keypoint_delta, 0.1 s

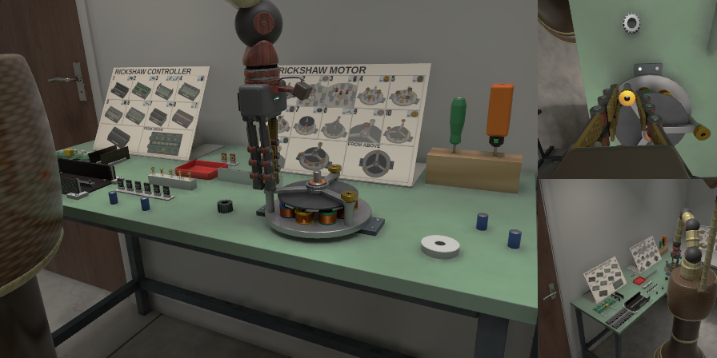R -15 267 799, 1 100 0, 48 0 88, 26. Base. Camera 361, -2 32 95, 100 5 0

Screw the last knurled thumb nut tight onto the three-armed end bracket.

R500501500491500521509499481 B500500500
